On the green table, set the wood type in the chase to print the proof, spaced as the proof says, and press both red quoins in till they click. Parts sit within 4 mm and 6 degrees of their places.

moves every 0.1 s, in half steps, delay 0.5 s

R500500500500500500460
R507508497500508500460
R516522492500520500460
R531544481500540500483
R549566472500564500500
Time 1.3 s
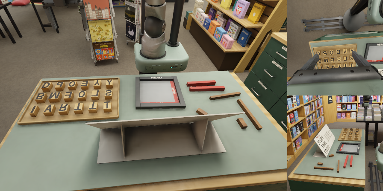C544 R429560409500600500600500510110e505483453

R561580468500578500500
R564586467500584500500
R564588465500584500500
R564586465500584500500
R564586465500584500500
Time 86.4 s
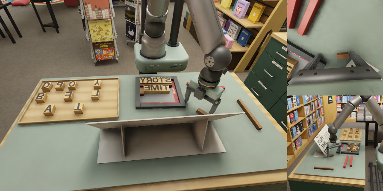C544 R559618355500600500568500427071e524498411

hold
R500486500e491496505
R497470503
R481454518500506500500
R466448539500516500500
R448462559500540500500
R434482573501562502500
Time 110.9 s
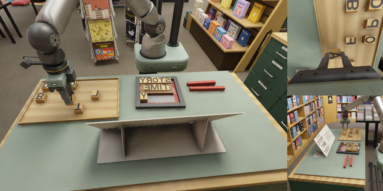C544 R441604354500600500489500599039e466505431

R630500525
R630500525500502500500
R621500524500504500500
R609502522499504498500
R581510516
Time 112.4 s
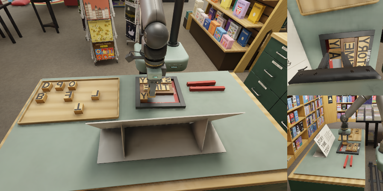C544 R512607368500600500496500600039e497489434

R500516500
R500510500
R496504500
R493502498500502500510
R496500500500502500506
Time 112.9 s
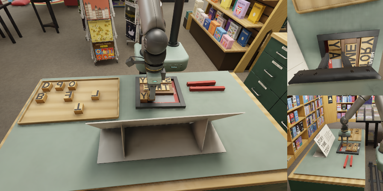C544 R512613368500600500496500600039e495491430

R498500501
hold
hold
hold
R498484501
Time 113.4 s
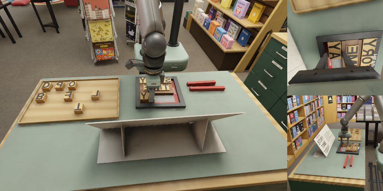C544 R511615368500600500497500600046e494492429

R490466502500500500509
R455458505
R416462509
R388478515
R376492518
R371500515
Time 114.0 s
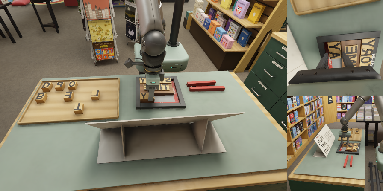C544 R510611368500600500497500600052e495490432

R369500516500502500500
R367500517
R370500518e444520515
R370500518e441524514
R369500516e442528511
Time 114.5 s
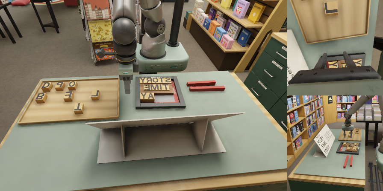C544 R480606372500600500497500600054e488489441

R371500515501502502500
R370500518
R369500516
R371502515498502501500
R379502514
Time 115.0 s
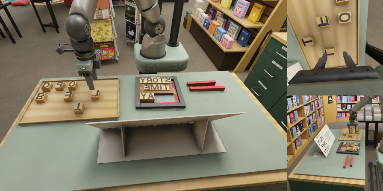C544 R443605376501600500497500600054e472495445

R390502515
R416510511
R447518507
R475514503
R493506498
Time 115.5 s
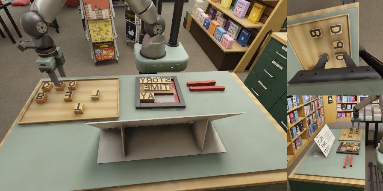C544 R407606381501600500499500600054e456507446

R499502498
hold
hold
hold
R501512497500494500500
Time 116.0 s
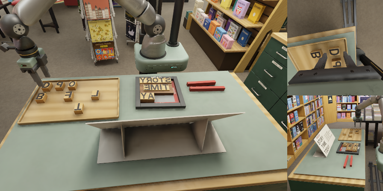C544 R394608383500600500499500600054e449514445

R500524496500490500500
R499524496500492500500
R500518500
R500514500
R500508500
R500504500
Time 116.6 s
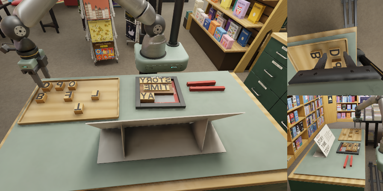C544 R394611382500600500495500600054e448515445

hold
R500500500500500500476
hold
hold
hold
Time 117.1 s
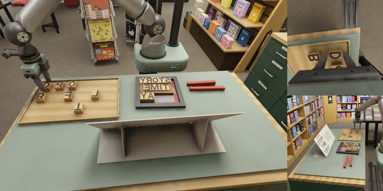C544 R394614382500600500494500600054e447517444

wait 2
R500484500
R506466500500502500500
R537454496500512500500
R572450492500526500500e548448507
R602466486502552499500e564440499
